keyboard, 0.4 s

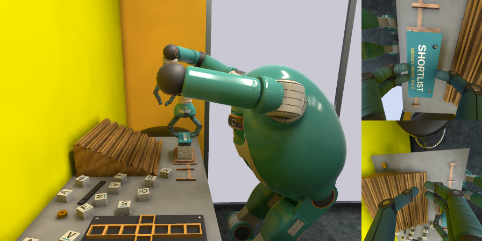R -84 211 1205, -17 99 0, 99 17 1, 11, tips 0 -15 145, 12 13 146, -12 14 146. L 14 328 1018, 0 100 -1, -100 0 -2, 48, tips 0 34 131, 12 -31 132, -12 -31 132. Base. Camera 414, 0 24 97, 100 1 0

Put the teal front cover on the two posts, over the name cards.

L> f7 s1 l1 x15
